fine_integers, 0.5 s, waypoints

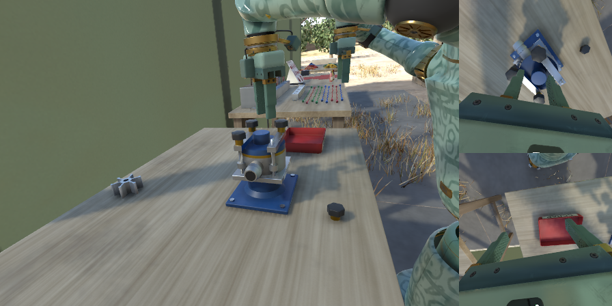R 399 -244 214, 0 0 -100, 0 100 0, 110. L 604 155 195, -1 -1 -100, -53 85 -1, 44. Base. Camera 517 686 309, 30 -88 -36, -95 -28 -11
39903,-24360,21361,3,-31400,22,11000,60396,15482,19535,8686,-30047,163,4373,0,0,0

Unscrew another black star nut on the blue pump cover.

39889,-24373,21364,3,-31402,-1,11000,64230,12534,19424,2220,-31344,212,4373,4,-1,2
